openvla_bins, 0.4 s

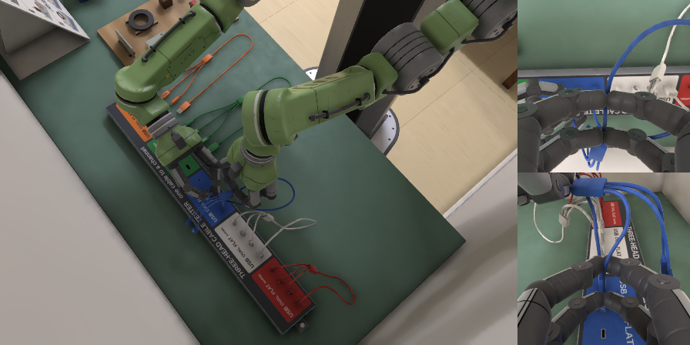R -97 41 946, 57 81 16, -78 59 -22, 0, tips 18 -5 147, 18 5 148, -18 5 145, -18 -6 146. L -29 30 889, -18 43 88, 59 77 -25, 0, tips 18 8 131, 18 -5 131, -18 -7 132, -18 7 132. Base. Camera 980, 6 -36 -93

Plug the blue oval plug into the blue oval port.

131 128 128 123 122 130 0 128 126 129 128 129 130 128 129 129 128 126 130 128 128 128 128 128 128 0 128 128 128 128 128 128 128 128 128 128 128 128 128 128 128
